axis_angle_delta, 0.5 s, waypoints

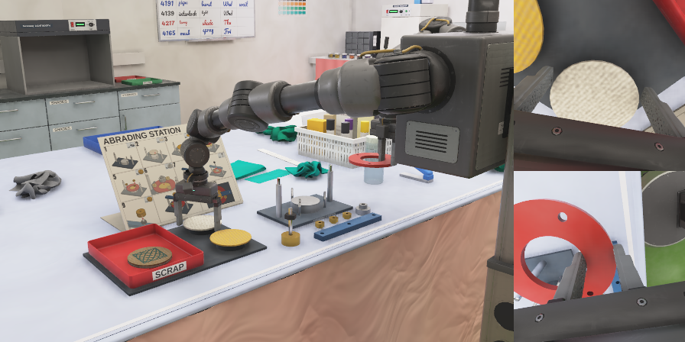R 407 -212 173, 0 0 -100, -100 6 0, 35. L 671 314 37, 0 0 -100, 90 44 0, 110. Base. Camera -500 1137 596, 72 -64 -28, -67 -74 -2

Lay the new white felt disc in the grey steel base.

right position: 0.0 0.0 0.1; rotation: -0.13 -0.99 -0.01 0.3; gripper: 2.3
left position: 0.0 0.0 0.1; gripper: 9.2
base: 0.0 0.0 0.0
